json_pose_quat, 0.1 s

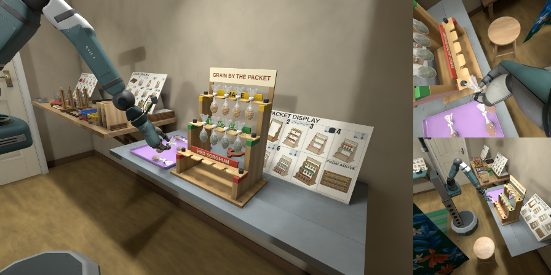R 463 -395 147, 84 -10 -53, -50 -52 -69, 8, tips 16 32 124, 16 64 125, 6 45 63. Base. Camera -150 -893 446, 84 43 -33, 47 -88 4
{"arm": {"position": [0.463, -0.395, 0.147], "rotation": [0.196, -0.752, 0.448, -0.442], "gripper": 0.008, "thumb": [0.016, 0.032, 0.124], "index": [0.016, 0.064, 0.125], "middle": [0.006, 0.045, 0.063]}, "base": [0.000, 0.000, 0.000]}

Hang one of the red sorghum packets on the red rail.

{"arm": {"position": [0.444, -0.425, 0.144], "rotation": [0.129, -0.780, 0.345, -0.506], "gripper": 0.000, "thumb": [0.016, 0.039, 0.122], "index": [0.017, 0.057, 0.123]}}
